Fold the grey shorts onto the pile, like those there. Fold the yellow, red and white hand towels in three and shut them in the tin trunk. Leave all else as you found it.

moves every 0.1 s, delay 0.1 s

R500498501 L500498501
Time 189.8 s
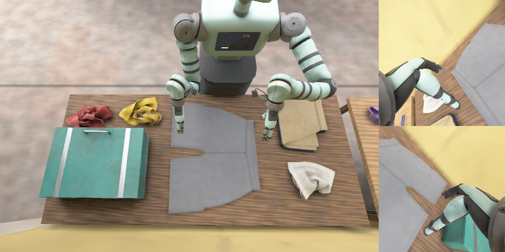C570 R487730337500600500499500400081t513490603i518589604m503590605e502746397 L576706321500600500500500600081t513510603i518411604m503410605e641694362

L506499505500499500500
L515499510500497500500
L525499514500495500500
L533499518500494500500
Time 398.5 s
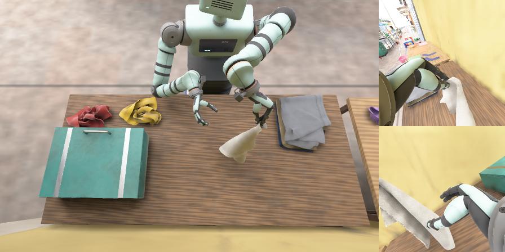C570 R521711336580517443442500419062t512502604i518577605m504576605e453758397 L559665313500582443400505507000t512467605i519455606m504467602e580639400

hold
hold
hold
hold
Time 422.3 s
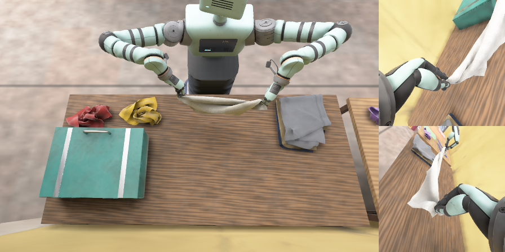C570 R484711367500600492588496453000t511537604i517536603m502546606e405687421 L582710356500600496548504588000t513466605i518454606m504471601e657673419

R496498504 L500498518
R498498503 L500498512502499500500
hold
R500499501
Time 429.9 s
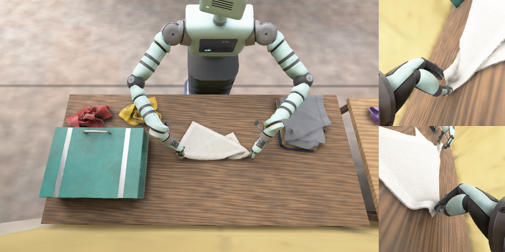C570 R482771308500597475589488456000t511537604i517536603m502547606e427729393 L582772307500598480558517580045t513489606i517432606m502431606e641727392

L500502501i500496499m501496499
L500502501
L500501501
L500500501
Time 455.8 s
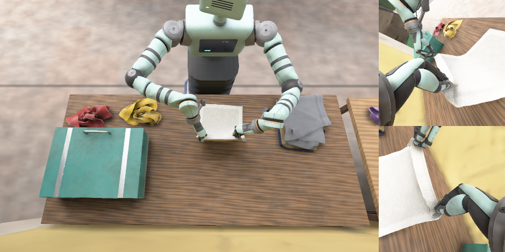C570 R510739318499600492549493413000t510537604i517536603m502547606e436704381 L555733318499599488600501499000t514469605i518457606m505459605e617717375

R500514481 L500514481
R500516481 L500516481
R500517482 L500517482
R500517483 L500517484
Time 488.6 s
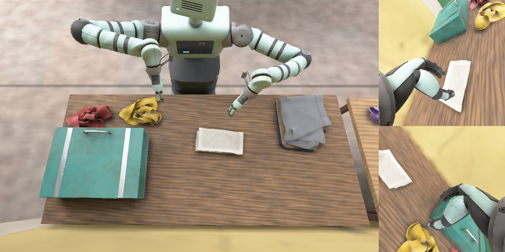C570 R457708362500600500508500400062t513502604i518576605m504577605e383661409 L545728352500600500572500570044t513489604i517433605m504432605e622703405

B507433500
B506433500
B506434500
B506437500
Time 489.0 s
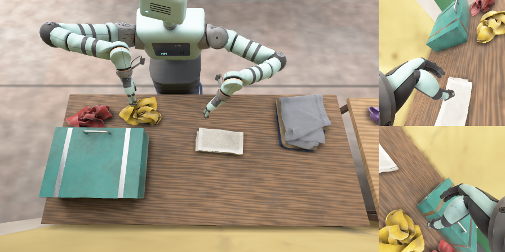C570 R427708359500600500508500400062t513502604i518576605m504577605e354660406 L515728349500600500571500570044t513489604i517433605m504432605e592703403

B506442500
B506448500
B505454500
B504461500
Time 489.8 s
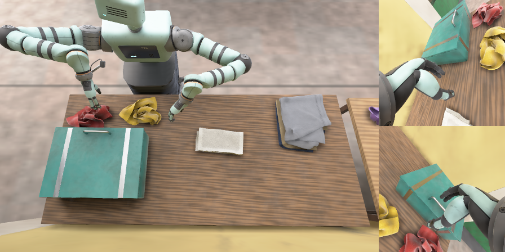C570 R393708356500600500508500400062t513502604i518576605m504577605e321660402 L481728346500600500571500570044t513489604i517433605m504432605e559703400

hold
hold
hold
hold
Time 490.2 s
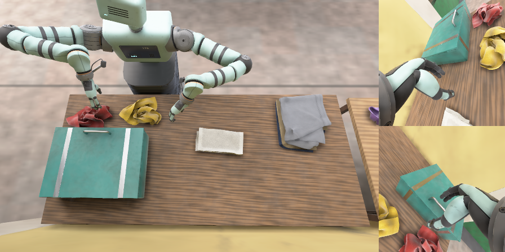C570 R395708356500600500508500400062t513502604i518576605m504577605e320660402 L482728346500600500571500570044t513489604i517433605m504432605e559703400

B500499500
B502492500
B507478500
B511464500
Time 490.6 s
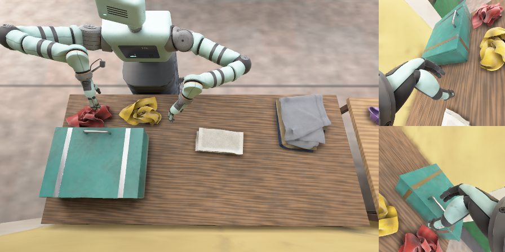C570 R392707356499600500508500400062t513502604i518576605m504577605e316661401 L480728345499600500571501570044t513489604i517433605m504432605e554703398

B514454500
B515449499
B514450499
B512457500
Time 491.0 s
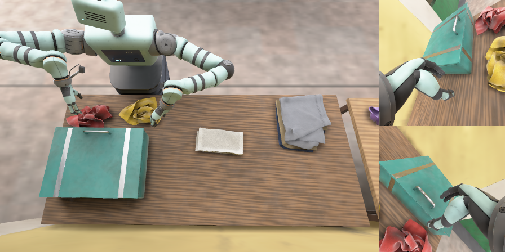C570 R367708348501600500508500400062t513502604i518576605m504577605e295661395 L455728338500600500572500570044t513489604i517433605m504432605e533703392

B509468500
B505483500
hold
hold
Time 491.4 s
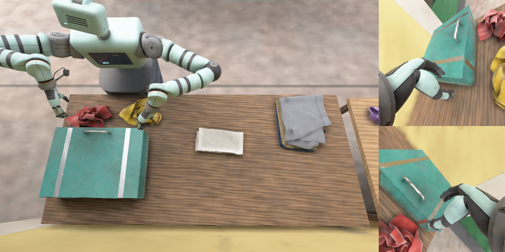C570 R359708346500600500508500400062t513502604i518576605m504577605e286660392 L446728336500600500572500570044t513489604i517433605m504432605e525703390

hold
hold
hold
hold
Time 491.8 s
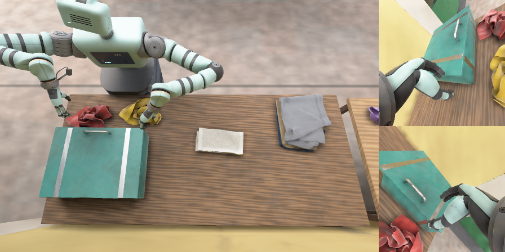C570 R360708347500600500508500400062t513502604i518576605m504577605e286660393 L448728336500600500572500570044t513489604i517433605m504432605e525703390

hold
hold
hold
R501499500t500502500i500499500m500499500 L501498501
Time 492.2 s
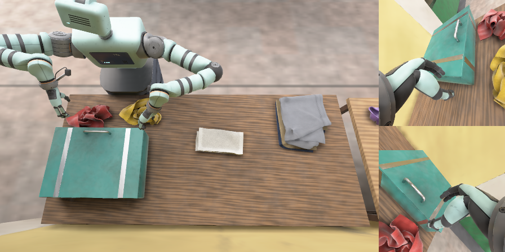C570 R360708347500600500508500400062t513502604i518576605m504577605e286660393 L448728336500600500572500570044t513489604i517433605m504432605e525703390

R506503495t500507500i500493500m500494500 L504497498497502499500
R514508488500501500500i500489500m500489500 L508495494493504499500
R521511483500502500500t500506500i500495500m500493500 L512494491490505499500
R524514480500503500500t500505500i500495500m500495500 L515493489488507498500
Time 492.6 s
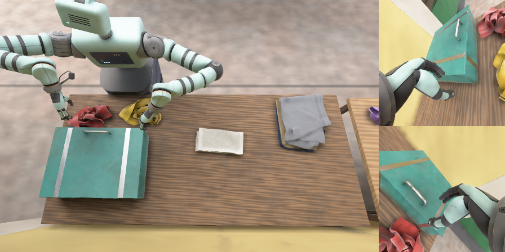C570 R365711341500600500507500400047t513508604i518568605m504568605e292660385 L451726333501600491575506566044t513489604i517433605m504432605e526704393

R524514480499503500500t500505500m500497500 L515491488487507498500
R522514482499502499500t500508500i500494500 L513491487487507499500
R518513485499502499500t500501500i500499500 L511491487487507498500
R514513488499503500500t500506500i500496500m500498500 L508491487487507498500
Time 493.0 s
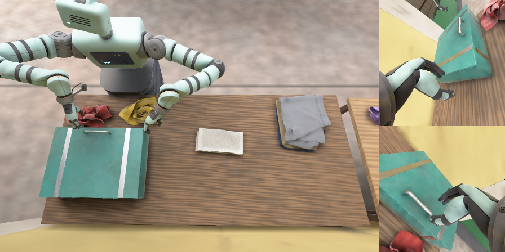C570 R375718333500600500503500400038t513514604i518564605m504566605e302661375 L457723326501596471582515555044t513489604i517433605m504432605e528706397

R511512491t500499500i500501500m499500500 L505491486488507499500
R508512494500502499500 L503491485489506501500
R504512496i500502500m500501500 L501490485490505505500
R503511498 L501490484492504510500
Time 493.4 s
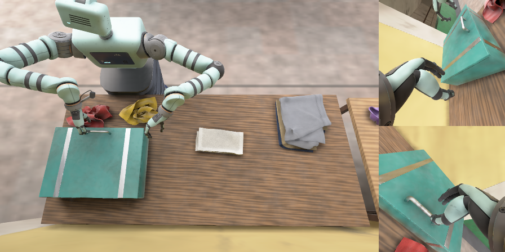C570 R379724329500600500500500400038t513514604i518565605m503565605e308663370 L459719319495590456586526543044t513489604i517433605m504432605e527712396

R502511499 L501489483493503513500
R502510499 L501489483493502513500
R501509500 L501490483493502512500
R500508500 L501491484494502510500
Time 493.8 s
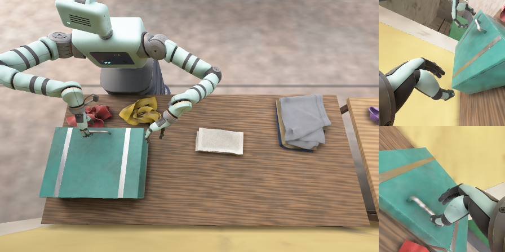C570 R380729328500600500500500400039t513514604i518565605m504566605e309665367 L459715310476582448581546536044t513489604i517433605m504432605e525722394

R500506501 L500492488495501508500
R499503501 L499493492496501506500
L499496496
R499499501 L499498500499500501500
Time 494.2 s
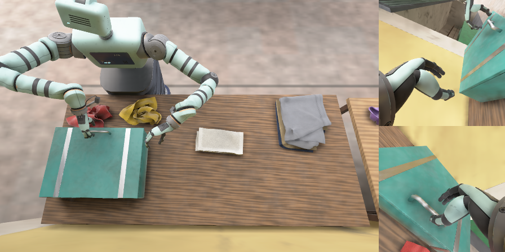C570 R381731328500600500500500400039t513514604i518565605m504566605e309666367 L459713306468577445577555532044t513489604i517433605m504432605e522726392

hold
L499498501500500500500
L499498501
hold
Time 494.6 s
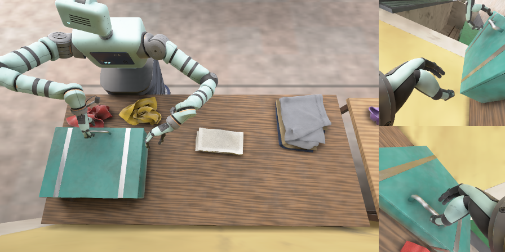C570 R381731328500600500500500400039t513514604i518565605m504566605e309666367 L459713306468577444577556532044t513489604i517433605m504432605e522727392

hold
R498499501 L498498501
hold
L498498502
hold
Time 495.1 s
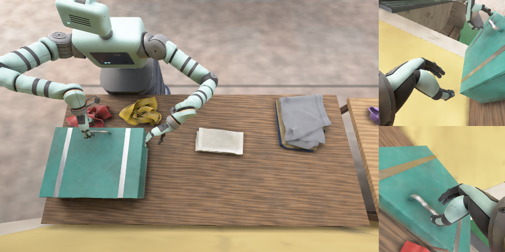C570 R380731328500600500500500400039t513514604i518565605m504566605e309667367 L458713306468577444577556532044t513489604i517433605m504432605e522726392

hold
hold
R499506501
R500513500
R500515500
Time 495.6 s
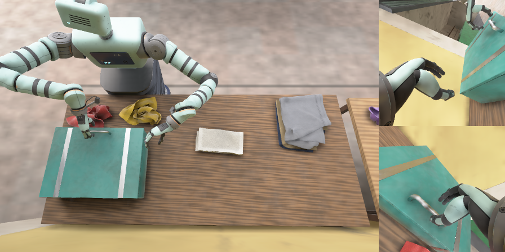C570 R380734328500600500500500400039t513514604i518565605m504566605e310668365 L459713306468577444577556532044t513489604i517433605m504432605e522726392

R500515500
R500515500499501500500
R500514500 L499498501
R499508501
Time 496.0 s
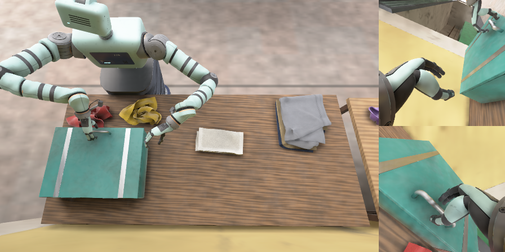C570 R381740327500600500499500400039t513514604i518565605m504566605e311671364 L458713306468577444577556532044t513489604i517433605m504432605e522726392

R499501501
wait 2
Rt500505500i500495500m500495500
R499499501
Ri500495500m500495500
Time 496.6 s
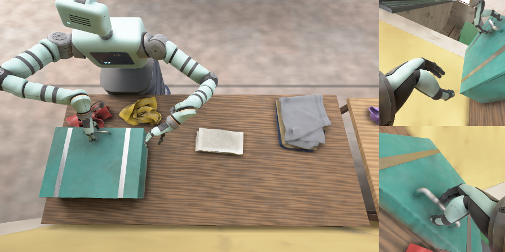C570 R381742327500600499499499400035t513515604i518563605m504564605e311673363 L459713306468577444577556532044t513489604i517433605m504432605e522726392

Rt500504500i500495500m500495500
Rt500504500i500495500m500495500
Ri500495500m500495500
Rt500504500i500495500m500495500
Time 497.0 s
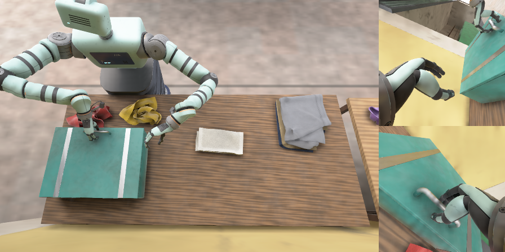C570 R381742327500600499499499400024t513520604i518557605m504557605e311673363 L458713306468577444577556532044t513489604i517433605m504432605e522726392

Rt500504500i500495500m500495500
Rt500504500i500495500m500495500
Rt500504500i500495500m500495500
Rt500504500i500495500m500495500
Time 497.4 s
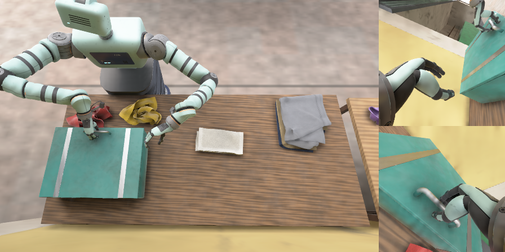C570 R381742327500600499499499400015t513524604i518551605m504552605e311673363 L459713306468577444577556532044t513489604i517433605m504432605e522726392

Rt500504500i500494500m500495500
Rt500504500i500494500m500495500
Rt500504500i500494500m500495500
Rt500505500m500495500
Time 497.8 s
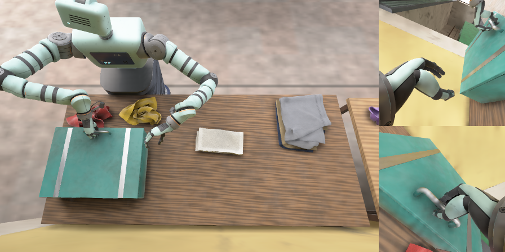C570 R381742327500600499499499400004t513529604i518545606m504546605e311673363 L459713306468577444577556532044t513489604i517433605m504432605e522726392

Rt500505500
Rt500505500
Rt501512496i499490496m500497498
Rt503524488i498482491m500493495
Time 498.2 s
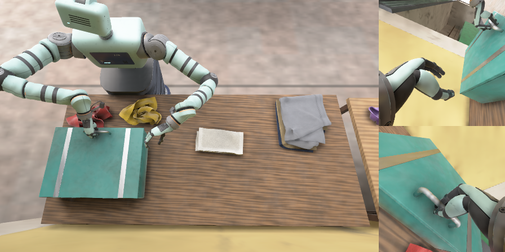C570 R381742327500600500499500400000t513531605i518542606m504542605e311673363 L458713306468577444577556532044t513489604i517433605m504432605e522726392

Rt505532480i496476486m501490493
Rt504530482m501492495
Rt505528484m501495497
Rt505527485
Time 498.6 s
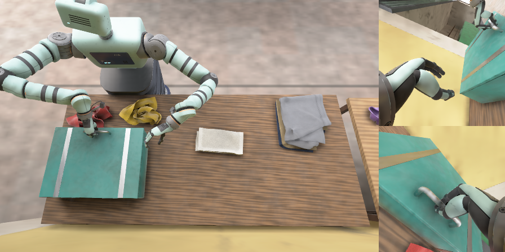C570 R381743327500600499499499400000t512536603i518540605m504536601e311673363 L459713306468577444577556532044t513489604i517433605m504432605e522726392

hold
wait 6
R499497500
R499495499500499500500
R499493499
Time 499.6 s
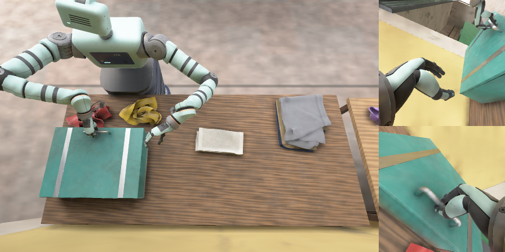C570 R381742327500600499499499400000t513535603i518540605m504536601e311673363 L459713306468577444577556532044t513489604i517433605m504432605e522726392

R499492499501499500500i496478487
R500492499
R500491498
R499491498
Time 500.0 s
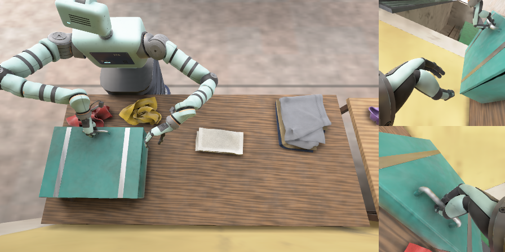C570 R381740327500600500500500400000t513535603i518540605m504536601e311671363 L458713306468577444577556532044t513489604i517433605m504432605e522726392

R499492498
R500492498
R500492498
R499492498
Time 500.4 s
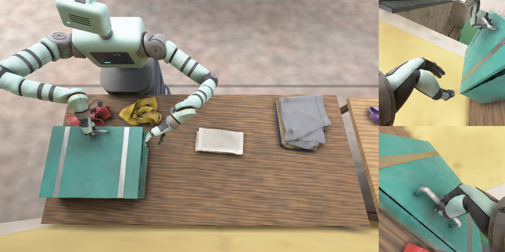C570 R381737326500600500500500400000t513535603i518540605m504536601e311670364 L458713306468577444577556532044t513489604i517433605m504432605e522726391

R499491498
R500492498
R500493499
R499494499
